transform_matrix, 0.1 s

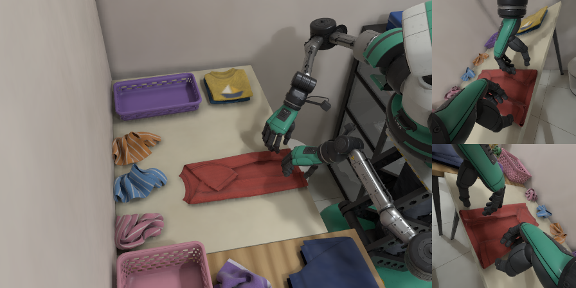R 448 -140 809, -3 -2 -100, 83 56 -3, 34, tips 14 23 124, 21 71 125, 4 71 125, -13 72 122, -28 74 110. L 431 -13 815, 6 -7 -100, -76 64 -9, 34, tips 15 -22 124, 21 -71 126, 4 -71 126, -12 -72 122, -28 -73 109. Base. Camera 852 790 1772, -14 -71 -69, -98 19 0
right matrix: -0.558 0.829 -0.028 0.448 0.830 0.558 -0.020 -0.140 -0.001 -0.034 -0.999 0.809; gripper: 0.034; thumb: 0.014 0.023 0.124; index: 0.021 0.071 0.125; middle: 0.004 0.071 0.125; ring: -0.013 0.072 0.122; little: -0.028 0.074 0.110
left matrix: -0.647 -0.760 0.063 0.431 -0.763 0.644 -0.066 -0.013 0.009 -0.091 -0.996 0.815; gripper: 0.034; thumb: 0.015 -0.022 0.124; index: 0.021 -0.071 0.126; middle: 0.004 -0.071 0.126; ring: -0.012 -0.072 0.122; little: -0.028 -0.073 0.109
base: 0.000 0.000 0.000

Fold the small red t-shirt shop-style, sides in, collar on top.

right matrix: -0.536 0.844 -0.010 0.445 0.844 0.536 -0.014 -0.137 -0.007 -0.016 -1.000 0.801; thumb: 0.015 0.022 0.124; little: -0.028 0.073 0.110
left matrix: -0.585 -0.810 0.046 0.432 -0.811 0.584 -0.031 -0.012 -0.002 -0.055 -0.998 0.803; thumb: 0.015 -0.023 0.124; middle: 0.004 -0.070 0.126; little: -0.027 -0.073 0.109
